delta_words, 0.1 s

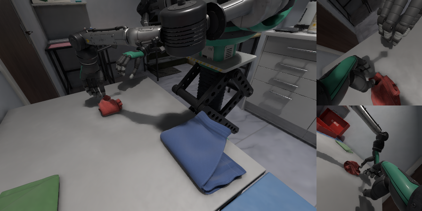R -160 259 646, -37 82 -45, -52 -58 -63, 41, tips 15 19 124, 21 74 125, 4 74 125, -13 75 122, -27 77 110. L -252 291 531, 19 95 -26, 56 -32 -76, 22, tips 15 -29 124, 21 -65 125, 4 -65 125, -13 -66 122, -28 -68 109. Base. Camera 487, -3 57 82, 100 5 0

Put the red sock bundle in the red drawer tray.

R right 0 open 1t500500500i500500500m500501500r500500500l500500500 L right 1 up 4 tipaway 1 open 5t500504500i500496500m500496500r500497500l500497500
